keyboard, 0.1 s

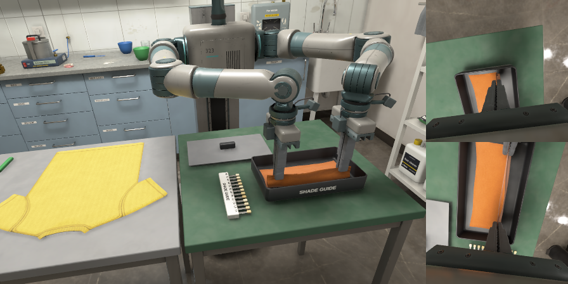R 160 470 646, 0 100 0, 13 0 -99, 2. L 350 472 673, 0 100 1, 14 1 -99, 2. Base. Camera 524, -3 48 88, 100 5 0

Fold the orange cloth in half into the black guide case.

R> f4 s4 z2 L> f4 s4 z2
